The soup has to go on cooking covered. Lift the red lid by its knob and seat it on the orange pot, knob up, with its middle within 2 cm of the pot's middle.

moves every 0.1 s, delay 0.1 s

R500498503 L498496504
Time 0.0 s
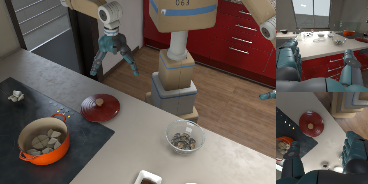C542 R472677490499600501598500522156t500404681i543593684m514593684r486593684l457593684e419615553 L663710459423507437437494577156t500597680i543407683m514407683r486407683l457407683e670657552

R499499503500498500500t500506500i500494500m500494500r500494500l500494500
R497500503499494500500t500511500i500489500m500489500r500489500l500489500 L499497504
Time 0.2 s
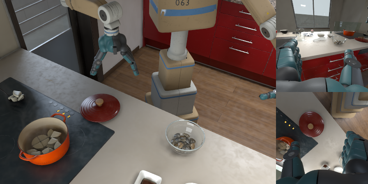C542 R472677490500600501597500523156t500405681i543592684m514592684r486592684l457592684e419615553 L663710459423507437437494577156t500597680i543407683m514407683r486407683l457407683e670658553

R495504503499487500500t500511500i500489500m500489500r500489500l500489500
R493507503499480501500t500510499i500489500m500489500r500489500l500489500
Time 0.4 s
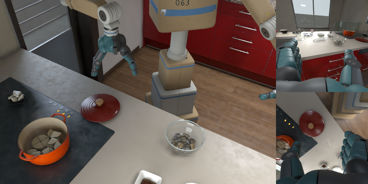C542 R471678490499600501595500532145t500413681i543583684m514583684r486583684l457583684e418614554 L663710459423507437437494577156t500597680i543407683m514407683r486407683l457407683e670657553

R491510503498474501500t500509499i500489500m500489500r500489500l500489500 L498496503
R489512504497469501500t500510499i500489499m500489499r500489499l500489499
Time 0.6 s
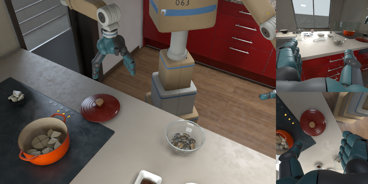C542 R469681490499600500587501549133t500418681i543577684m514577684r486577684l457577684e418614555 L663710459423507437437494577156t500597680i543407683m514407683r486407683l457407683e670657552

R489514505497466502500t500510499i500490499m500490499r500490499l500490499
R488514505497465503500t500510500i500489500m500489500r500489500l500489500
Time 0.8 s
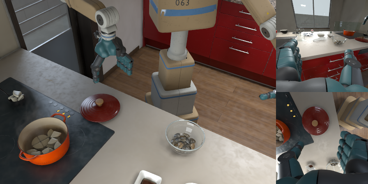C542 R467683490498600498576503565124t500422681i543571684m514571684r486571684l457571684e417612557 L663710459423507437437494577156t500597680i543407683m514407683r486407683l457407683e670657552

R488514504496465503500t500511500i500488500m500488500r500488500l500488500
R488514504496465504500t500511500i500488500m500488500r500488500l500488500
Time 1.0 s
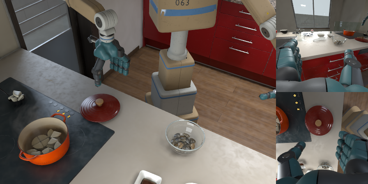C542 R465687490497600495556505583112t500427681i543565684m514565684r486565684l457565684e417610559 L663710459423507437437494577156t500597680i543407683m514407683r486407683l457407683e670657552

R489514504496465505500t500511500i500488500m500488500r500488500l500488500
R489514504496465505500t500511500i500488500m500488500r500488500l500488500
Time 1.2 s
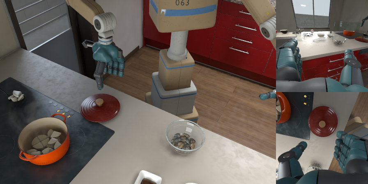C542 R461692491496599491525510596096t500435681i543556684m514556684r486556684l457556684e416607562 L663710459423508437437494577156t500597680i543407683m514407683r486407683l457407683e670657552

R489514504496465506500t500511500i500488500m500488500r500488500l500488500
R489514505496466507500t500511500i500488500m500488500r500488500l500488500
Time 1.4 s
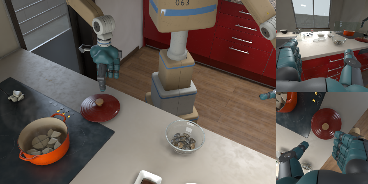C542 R460695491495599488505512599086t500439681i543551684m514551684r486551684l457551684e416606563 L663710459423508437437494577156t500597680i543407683m514407683r486407683l457407683e670657552

R490514505496466508500t500511500i500495500m500495500r500495500l500495500
R490514505496465509500t500511500i500495500m500495500r500495500l500495500
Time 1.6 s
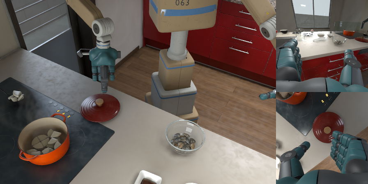C542 R457699491493598484478515597074t500444681i543544684m514544684r486544684l457544684e415606565 L663710459423508437437494577156t500597680i543407683m514407683r486407683l457407683e670657553

R490514504496465510500t500506500i500499500m500499500r500499500l500499500
R491515504495466511500t500504499i500496499m500496499r500496499l500496499
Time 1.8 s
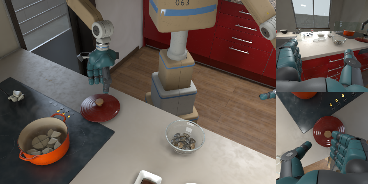C542 R454703492491597478446514583066t500450681i543542684m514542684r486542684l457542684e415609569 L663710459423507437437494577156t500597680i543407683m514407683r486407683l457407683e670657553

R491515504496467512500t500502500i500498500m500498500r500498500l500498500
R491515504496467513500t500505500i500498500m500498500r500498500l500498500
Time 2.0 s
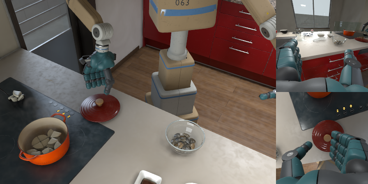C542 R452707492490595472426511566063t500452680i543541683m514541683r486541683l457541683e415613573 L663710459423508437437494577156t500597680i543407683m514407683r486407683l457407683e670657553

R492516504496467514500t500501500i500500501m500500501r500500501l500500501
R493517504496467515500t500509499i500497500m500497500r500497500l500497500
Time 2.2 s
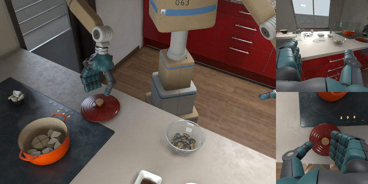C542 R451710492488594468414507550061t500453681i543540683m514540683r486540683l457540683e415616576 L663710459423508437437494577156t500597680i543407683m514407683r486407683l457407683e670657553

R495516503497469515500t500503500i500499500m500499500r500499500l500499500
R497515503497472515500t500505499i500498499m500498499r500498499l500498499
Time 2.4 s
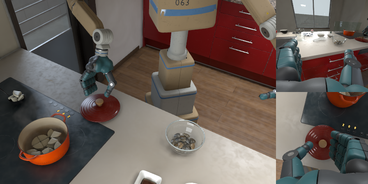C542 R449715492487591461403495522057t500457680i543539684m514539684r486539684l457539684e416626584 L663710459423508437437494577156t500597680i543407683m514407683r486407683l457407683e670657553

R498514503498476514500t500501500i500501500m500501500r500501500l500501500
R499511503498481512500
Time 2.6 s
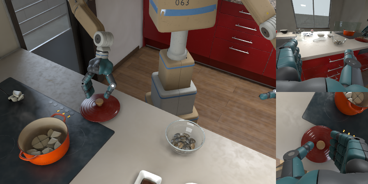C542 R449719493485589457401485503055t500457680i543539683m514539683r486539683l457539683e419634589 L663710459423508437437494577156t500597680i543407683m514407683r486407683l457407683e670657553

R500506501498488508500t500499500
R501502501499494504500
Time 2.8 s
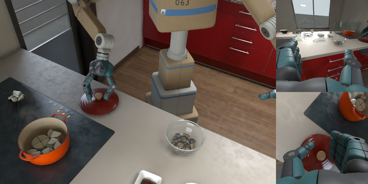C542 R448721493484588455402479494056t500457680i543539684m514539684r486539684l457539684e420637591 L663710459423508437437494577156t500597680i543407683m514407683r486407683l457407683e670657553

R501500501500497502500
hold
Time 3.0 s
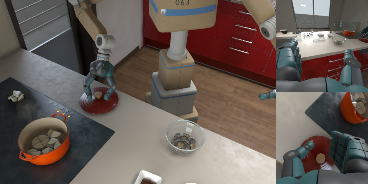C542 R449721493484587454403477490057t500457680i543540684m514540684r486540684l457540684e422640593 L663710459423508437437494577156t500597680i543407683m514407683r486407683l457407683e670657552

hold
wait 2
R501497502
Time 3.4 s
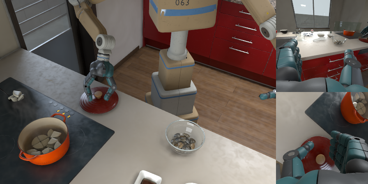C542 R449721493483587454403477490057t500457680i543540684m514540684r486540684l457540684e422640593 L663710459423508437437494577156t500597680i543407683m514407683r486407683l457407683e670657552

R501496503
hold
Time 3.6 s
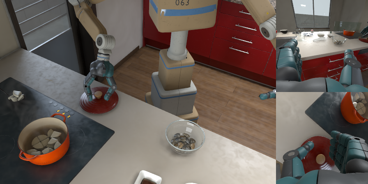C542 R449721493483587454403477490057t500457680i543540684m514540684r486540684l457540684e421639593 L663710459423507437437494577156t500597680i543407683m514407683r486407683l457407683e670657552

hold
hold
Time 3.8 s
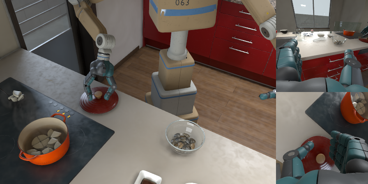C542 R449721493483587454403477490057t500457680i543540684m514540684r486540684l457540684e421639593 L663710459423507437437494577156t500597680i543407683m514407683r486407683l457407683e670657552

R498498511
R496498522
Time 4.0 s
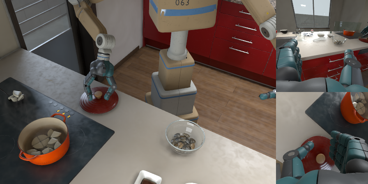C542 R448721495483587454403477491057t500457680i543540684m514540684r486540684l457540684e421637594 L663710459423508437437494577156t500597680i543407683m514407683r486407683l457407683e670657552

R495499531499500499500
R495500533
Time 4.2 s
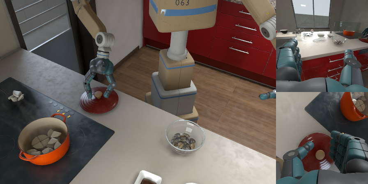C542 R447721501484587453403477491057t500457680i543540684m514540684r486540684l457540684e419630597 L663710459423507437437494577156t500597680i543407683m514407683r486407683l457407683e670657553

R496500525
R498500514
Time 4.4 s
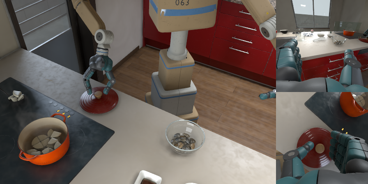C542 R446721507484587453403477491057t500457680i543540684m514540684r486540684l457540684e417625599 L663710459423507437437494577156t500597680i543407683m514407683r486407683l457407683e670657553

hold
hold
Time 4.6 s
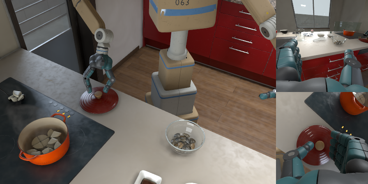C542 R446722508484587453403477491057t500457680i543540684m514540684r486540684l457540684e417624600 L663710459423507437437494577156t500597680i543407683m514407683r486407683l457407683e670657552

hold
hold
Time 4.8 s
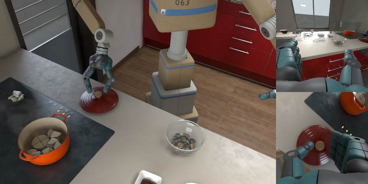C542 R446722507484587453403477491057t500457680i543540684m514540684r486540684l457540684e417624600 L663710459423508437437494577156t500597680i543407683m514407683r486407683l457407683e670657552

hold
R500500502
R500502501
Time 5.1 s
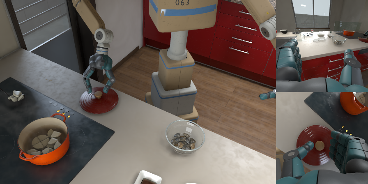C542 R446722508484587453403477491057t500457680i543540684m514540684r486540684l457540684e418625600 L663710459423508437437494577156t500597680i543407683m514407683r486407683l457407683e670657552

R500503500
R501504500500500501500
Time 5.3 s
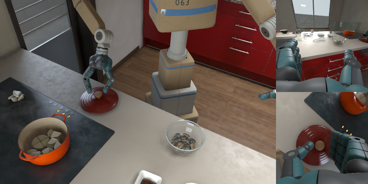C542 R446723507484587453403477491057t500457680i543540684m514540684r486540684l457540684e418627601 L663710459423508437437494577156t500597680i543407683m514407683r486407683l457407683e670657552

R500504501
R500503502
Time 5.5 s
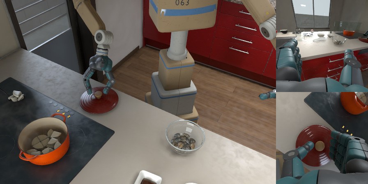C542 R446724507484587453403477491057t500457680i543540684m514540684r486540684l457540684e419629602 L663710459423508437437494577156t500597680i543407683m514407683r486407683l457407683e670657552

R500503501
R500504501
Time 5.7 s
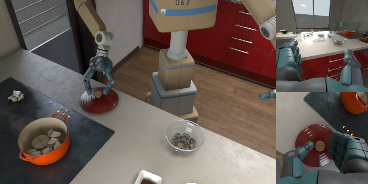C542 R446725507484587453403477491057t500457680i543540684m514540684r486540684l457540684e420631603 L663710459423508437437494577156t500597680i543407683m514407683r486407683l457407683e670657552

R501504501
R501503501
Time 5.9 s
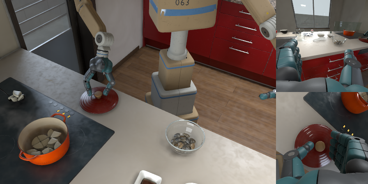C542 R446727507484587453403477491057t500457680i543540684m514540684r486540684l457540684e422635605 L663710459423508437437494577156t500597680i543407683m514407683r486407683l457407683e670657552

R500503501
R500504502
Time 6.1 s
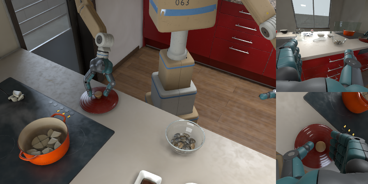C542 R446728507484587453403477491057t500457680i543540684m514540684r486540684l457540684e423637606 L663710459423508437437494577156t500597680i543407683m514407683r486407683l457407683e670657552

R500504501
R501503501
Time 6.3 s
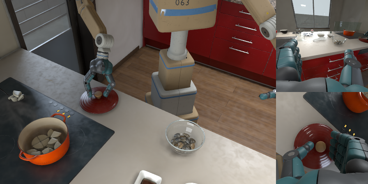C542 R446729507483587453403477491057t500457680i543540684m514540684r486540684l457540684e424639607 L663710459423508437437494577156t500597680i543407683m514407683r486407683l457407683e670657552

R501503501
R500498501
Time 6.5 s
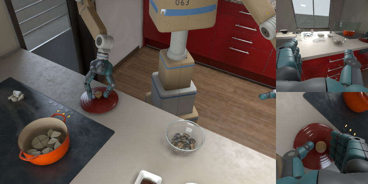C542 R446730507484587453403477491056t500458680i543540684m514540684r486540684l457540684e424640607 L663710459423508437437494577156t500597680i543407683m514407683r486407683l457407683e670657552

Rt500498501
hold
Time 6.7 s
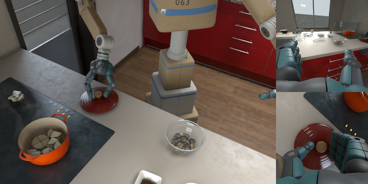C542 R446730507484587453403477491056t500458680i543540684m514540684r486540684l457540684e424639607 L663710459423507437437494577156t500597680i543407683m514407683r486407683l457407683e670657552

hold
hold
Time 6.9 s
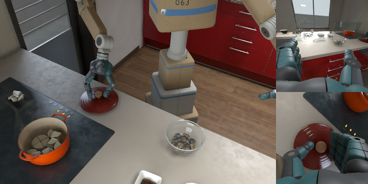C542 R446730507484587453403477491057t500457680i543540684m514540684r486540684l457540684e424639607 L663710459423507437437494577156t500597680i543407683m514407683r486407683l457407683e670657552

hold
Rt500503500i500496500m500496500r500496500l500496500
Rt500505500i500495500m500495500r500495500l500495500
Ri500495500m500495500r500495500l500495500
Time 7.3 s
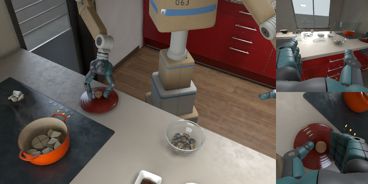C542 R446730507484587453403477491055t500458680i543538684m514538684r486538684l457538684e424639607 L663710459423507437437494577156t500597680i543407683m514407683r486407683l457407683e670657552

Rt500505500i500495500m500495500r500495500l500495500
Rt500505500i500495500m500495500r500495500l500495500
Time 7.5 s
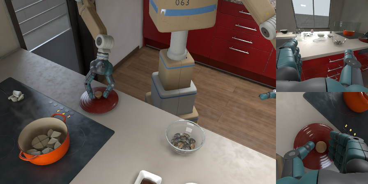C542 R446730507484587453403477491049t500460680i543535684m514535684r486535684l457535684e424639607 L663710459423507437437494577156t500597680i543407683m514407683r486407683l457407683e670657552

Rt500505500i500495500m500495500r500495500l500495500
Rt500505500i500495500m500495500r500495500l500495500
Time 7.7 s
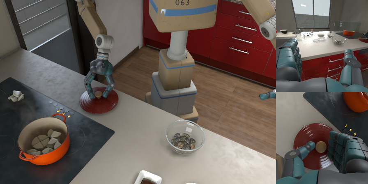C542 R446730507484587453403477491045t500462680i543533684m514533684r486533684l457533684e424639607 L663710459423507437437494577156t500597680i543407683m514407683r486407683l457407683e670657552

Rt500499500i500495500m500495500r500495500l500495500
Rt500499500i500495500m500495500r500495500l500495500
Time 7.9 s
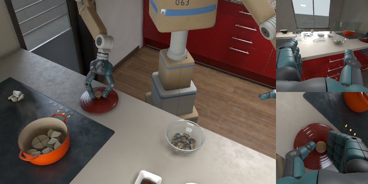C542 R446730507484587453403477491040t500464680i543530684m514530684r486530684l457530684e424639607 L663710459423508437437494577156t500597680i543407683m514407683r486407683l457407683e670657552

Ri500495500m500495500r500495500l500495500
Ri500495500m500495500r500501500l500495500
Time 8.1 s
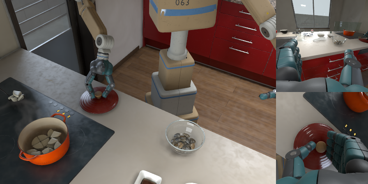C542 R445730507483587453403477491037t500462680i543525684m514525684r486525684l457525684e424639607 L663710459423508437437494577156t500597680i543407683m514407683r486407683l457407683e670657552

Ri500495500m500495500r500501500l500495500
Ri500494500m500494500l500494500
hold
Ri500494500m500494500l500494500
Ri500493499m500493499l500493499
hold
